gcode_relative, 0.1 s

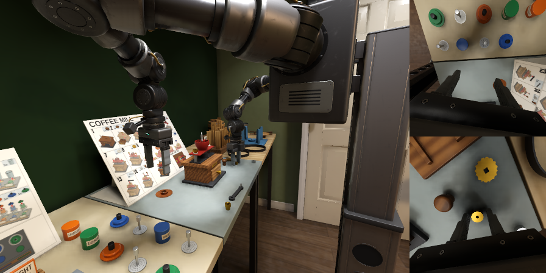R 437 -226 865, 0 0 -100, -17 -99 0, 38. L 408 350 1031, 0 0 -100, 99 -11 0, 76. Base. Camera -33 698 1227, 58 -79 -19, -81 -59 -4

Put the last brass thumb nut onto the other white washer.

T1 G91 G1 X0.0 Y0.0 Z0.0 A0.0 B0.0 C0.0 S15.3
